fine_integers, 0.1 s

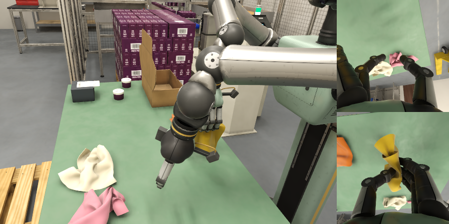R 496 34 145, 0 1 -100, 2 100 1, 0, tips 0 -2 140, 23 13 147, 0 13 150, -23 13 146. L 701 244 148, 20 -15 -97, 58 81 0, 31, tips 0 25 145, 23 -103 129, 0 -24 146, -23 -101 131. Base. Camera 836 689 587, -26 -84 -48, -96 27 4
49641,3354,14530,-251,-31410,-96,0,0,-204,14040,2303,1316,14664,0,1337,14981,-2303,1256,14634,70052,24374,14835,8857,27610,-1143,3149,0,2517,14484,2303,-10283,12890,0,-2401,14635,-2303,-10079,13085,0,0,0

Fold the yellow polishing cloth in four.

49626,3360,14541,-251,-31410,-94,0,0,1381,12999,2303,1321,14657,0,-1173,13870,-2303,1266,14628,70052,24383,14830,8857,27610,-1142,3130,0,2502,14487,2303,-10254,12927,0,-2445,14641,-2303,-10243,12943,8,1,-2
